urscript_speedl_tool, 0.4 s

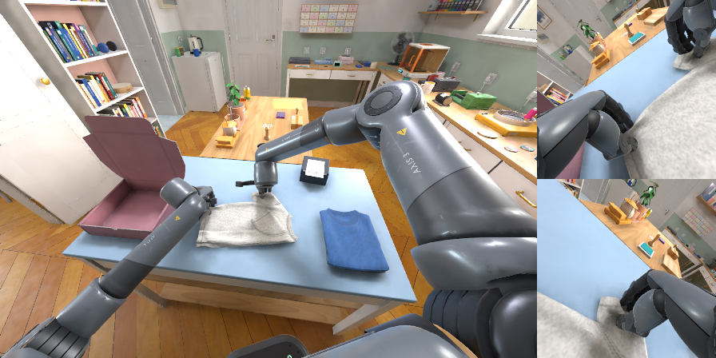R -25 561 518, 0 100 0, -1 0 100, 16, tips 17 30 124, 25 63 124, 6 61 125, -14 61 121. L -231 562 440, 2 100 -1, 3 -1 -100, 17, tips 17 -28 123, 25 -61 125, 6 -61 125, -14 -59 121. Base. Head -14 43. Camera 579, 0 68 73, 100 0 0

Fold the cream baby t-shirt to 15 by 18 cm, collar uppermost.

speedl(in_tool([0.000, 0.000, 0.000, 0.00, 0.00, 0.00]), a=5) # right
rq_move(253) # right
set_thumb([-0.001, 0.016, -0.001]) # right
set_index([-0.001, -0.014, 0.000]) # right
set_middle([0.000, -0.015, 0.000]) # right
set_ring([0.001, -0.015, 0.000]) # right
speedl(in_tool([0.000, 0.000, 0.000, 0.00, 0.00, 0.00]), a=5) # left
rq_move(249) # left
set_thumb([0.000, -0.012, 0.000]) # left
set_index([-0.004, 0.016, 0.000]) # left
set_middle([0.000, 0.018, 0.000]) # left
set_ring([0.000, 0.015, 0.000]) # left
set_base([0.000, 0.000, 0.000])
set_head([0.00, 0.00])
